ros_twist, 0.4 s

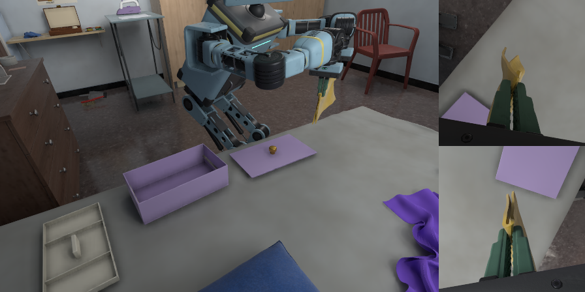R 501 -56 815, 0 -1 -100, -100 -8 1, 5. L 482 169 822, 0 -1 -100, 100 8 0, 5. Base. Camera 782 -1070 1220, -53 65 -55, 79 61 -6

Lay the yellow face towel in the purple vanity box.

right_twist: {linear: {x: 0.008, y: -0.026, z: 0.015}, angular: {x: -0.01, y: -0.02, z: 0.19}}
right_gripper: {position: 0.000}
left_twist: {linear: {x: -0.034, y: -0.029, z: 0.016}, angular: {x: 0.01, y: -0.01, z: 0.19}}
left_gripper: {position: 0.000}
cmd_vel: {linear: {x: 0.000, y: 0.000}, angular: {z: 0.000}}
